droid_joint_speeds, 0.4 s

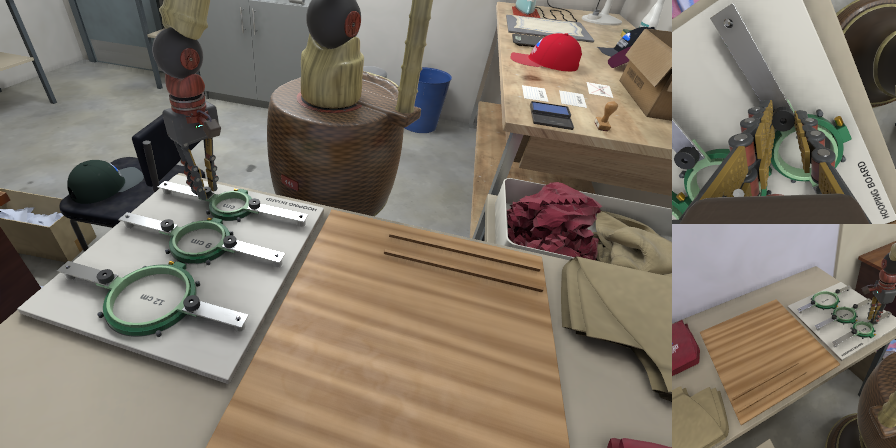R joints 5 2 42 112 1 24 90, 432 -35 62, 0 0 -100, -100 10 0, 22. Torso joints 214. Base. Camera 832 615 559, -62 -45 -64, -61 79 4

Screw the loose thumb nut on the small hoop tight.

[-0.01, 0.01, 0.00, -0.01, -0.03, 0.01, 1.96, 0.87, 0.000, 0.000, 0.000, 0.000]
